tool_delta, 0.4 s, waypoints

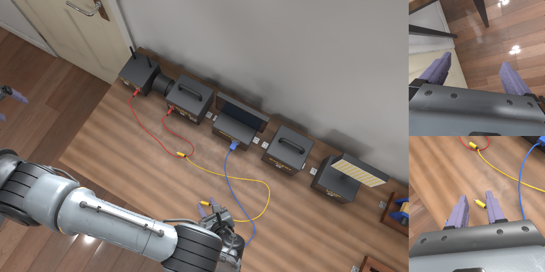R -1 1137 98, -33 70 63, 89 0 46, 35. L -695 1127 439, 32 94 -8, -81 23 -53, 94. Base. Camera 2110, -1 96 28, 100 1 0

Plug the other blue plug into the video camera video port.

R437424468531499469500
